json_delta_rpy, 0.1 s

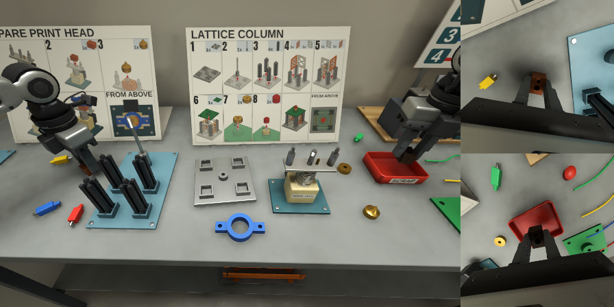R 502 -350 71, 0 0 -100, -15 -99 0, 26. L 422 398 20, 0 0 -100, -38 -92 0, 26. Base. Head 7 43. Camera 122 10 384, 72 9 -69, 12 -99 0

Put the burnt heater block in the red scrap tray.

{"right": {"position": {"x": 1.0, "y": 0.1, "z": -8.9}, "grip": 0.00}, "left": {"grip": 0.00}}
